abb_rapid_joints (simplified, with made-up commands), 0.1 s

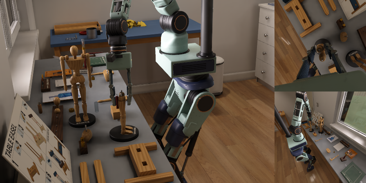R joints -19 29 29 114 -9 28 -24, 365 372 162, 4 26 -97, 97 -25 -2, 45. Torso joints 377. Base. Camera 561 1679 723, -18 -91 -37, -98 21 -5
MoveAbsJ [-19.3,29.0,28.7,113.9,-9.5,28.1,-24.3], v10, fine, tool0;
g_MoveTo 44.6;
Set_torso [376.7];
Set_base [0.0,0.0,0.0];

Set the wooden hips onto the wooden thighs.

MoveAbsJ [-17.4,26.4,30.4,113.8,-7.9,30.9,-25.4], v150, fine, tool0;
Set_base [0.0,-0.1,0.0];
